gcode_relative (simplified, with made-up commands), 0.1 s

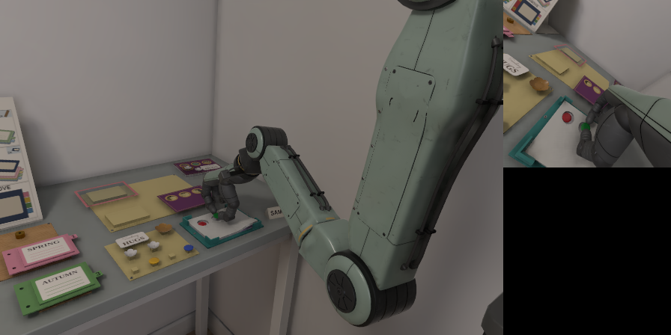R 547 -40 13, 2 0 -100, 100 6 2, 5, tips 22 38 129, 24 71 131, 8 54 76, -14 51 68. Base. Camera -110 393 461, 72 -58 -37, -60 -80 8

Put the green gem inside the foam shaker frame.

G91 G1 X1.0 Y0.0 Z-2.0 A0.0 B0.0 C0.0 S0.0
